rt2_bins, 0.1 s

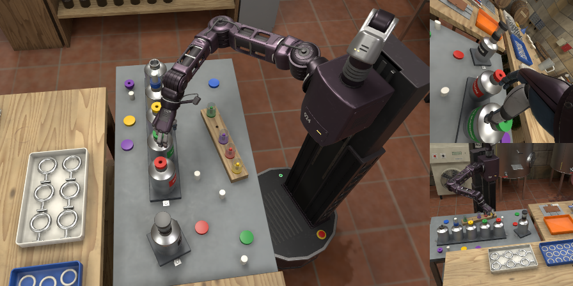R 512 -243 215, 0 -1 -100, 78 62 0, 64, tips 14 -1 105, 20 77 106, 6 76 105, -8 33 56, -18 33 50. Base. Camera 715 400 1250, -27 -45 -85, -88 47 4

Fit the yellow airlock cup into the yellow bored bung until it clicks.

0 117 136 127 129 129 142 55 128 128 128 128 128 128 128 128 128 128 128 128 128 128 128 128 128 128
